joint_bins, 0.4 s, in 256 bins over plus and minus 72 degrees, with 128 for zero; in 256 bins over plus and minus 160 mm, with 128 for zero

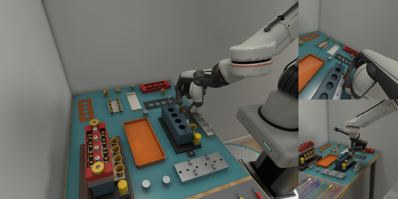R joints -19 -3 126 -68 76 106, 513 -10 70, 18 -3 -98, 15 -99 6, 5, tips 24 47 155, 25 82 157, 9 64 89, -14 61 80, -31 59 72. Torso joints 415. Base. Camera 713 451 462, -13 -80 -59, -99 15 1

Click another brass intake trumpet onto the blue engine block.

128 130 127 128 129 127 0 128 128 128 128 128 128 128 128 128 128 128 129 128 128 128 128 128 128 128
